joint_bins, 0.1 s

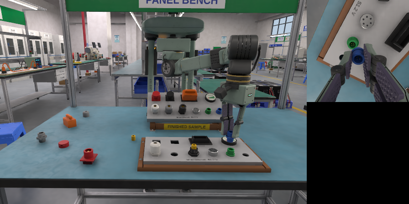R joints -38 101 91 54 80 96 42, 879 118 101, 0 0 -100, -85 -52 1, 18. Torso joints 598. Base. Camera 1428 -127 336, -97 1 -26, 0 100 1

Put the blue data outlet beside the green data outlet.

128 126 129 119 130 126 133 0 128 128 128 128
